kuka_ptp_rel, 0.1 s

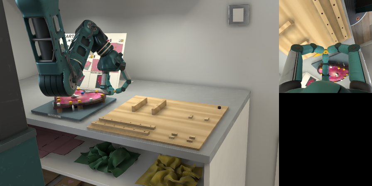R joints -22 2 118 -41 -105 -120, 389 47 966, 0 -1 -100, -58 82 -1, 12, tips 0 -13 136, 13 7 136, -12 7 137. Torso joints 800. Base. Camera -411 -641 1314, 77 55 -32, 56 -82 -7

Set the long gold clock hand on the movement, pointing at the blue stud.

PTP_REL {A1 -4.02, A2 2.50, A3 -3.53, A4 -0.85, A5 -1.60, A6 3.48}
GRIP(10.4)
